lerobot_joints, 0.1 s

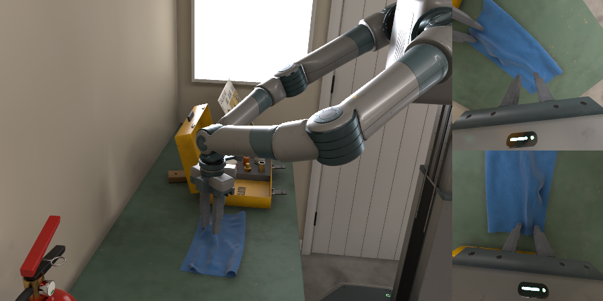R joints 62 -14 -102 30 84 -60 -41, 655 132 16, 0 11 -99, 100 -4 0, 34. L joints 59 43 -79 81 -111 75 88, 638 336 95, 0 0 -100, -76 65 0, 36. Torso joints 903. Base. Camera 505 1322 738, 9 -92 -38, -99 -11 3
{"right_j1.pos": 62.4, "right_j2.pos": -14.0, "right_j3.pos": -101.8, "right_j4.pos": 30.1, "right_j5.pos": 83.9, "right_j6.pos": -60.0, "right_j7.pos": -40.7, "right_grip.pos": 27, "left_j1.pos": 58.9, "left_j2.pos": 43.1, "left_j3.pos": -79.3, "left_j4.pos": 80.6, "left_j5.pos": -110.8, "left_j6.pos": 75.5, "left_j7.pos": 87.6, "left_grip.pos": 28, "t1.pos": 903.4, "forward.pos": 0.0, "left.pos": 0.0, "turn_left.pos": 0.0}

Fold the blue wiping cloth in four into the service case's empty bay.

{"right_j1.pos": 65.2, "right_j2.pos": -10.6, "right_j3.pos": -101.9, "right_j4.pos": 39.1, "right_j5.pos": 82.7, "right_j6.pos": -61.6, "right_j7.pos": -35.1, "right_grip.pos": 27, "left_j1.pos": 58.9, "left_j2.pos": 43.2, "left_j3.pos": -79.3, "left_j4.pos": 80.8, "left_j5.pos": -110.8, "left_j6.pos": 75.5, "left_j7.pos": 87.7, "left_grip.pos": 28, "t1.pos": 903.4, "forward.pos": 0.0, "left.pos": 0.0, "turn_left.pos": 0.0}
